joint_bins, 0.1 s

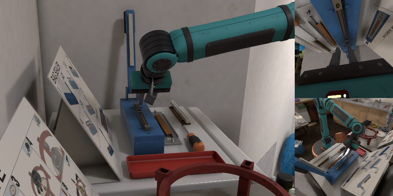R joints 15 4 99 -40 76 94, 656 -302 122, -10 -62 -78, 99 -15 0, 23. Camera 975 570 429, -33 -89 -31, -94 34 2

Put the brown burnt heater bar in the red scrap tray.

127 128 128 127 128 130 53
